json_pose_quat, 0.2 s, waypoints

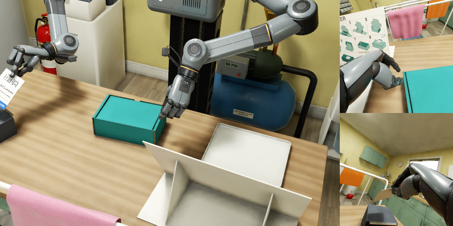R 661 -376 205, 82 -24 -52, 39 -42 82, 0, tips 16 38 123, 24 48 124, 6 44 67, -13 42 59. L 570 114 132, 8 -41 -91, -94 -35 7, 7, tips 17 -30 123, 25 -63 125, 6 -44 75, -13 -40 67. Base. Camera 1551 480 1001, -73 -26 -64, -36 93 3
{"right": {"position": [0.661, -0.376, 0.205], "rotation": [0.344, 0.767, 0.414, 0.350], "gripper": 0.000, "thumb": [0.016, 0.038, 0.123], "index": [0.024, 0.048, 0.124], "middle": [0.006, 0.044, 0.067], "ring": [-0.013, 0.042, 0.059]}, "left": {"position": [0.570, 0.114, 0.132], "rotation": [0.149, 0.806, -0.552, 0.152], "gripper": 0.007, "thumb": [0.017, -0.030, 0.123], "index": [0.025, -0.063, 0.125], "middle": [0.006, -0.044, 0.075], "ring": [-0.013, -0.040, 0.067]}, "base": [0.000, 0.000, 0.000]}

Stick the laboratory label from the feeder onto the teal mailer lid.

{"right": {"position": [0.640, -0.334, 0.204], "rotation": [0.327, 0.759, 0.422, 0.374], "thumb": [0.019, 0.046, 0.121], "index": [0.024, 0.045, 0.123]}, "left": {"position": [0.569, 0.115, 0.132], "thumb": [0.017, -0.029, 0.124], "ring": [-0.013, -0.040, 0.066]}}
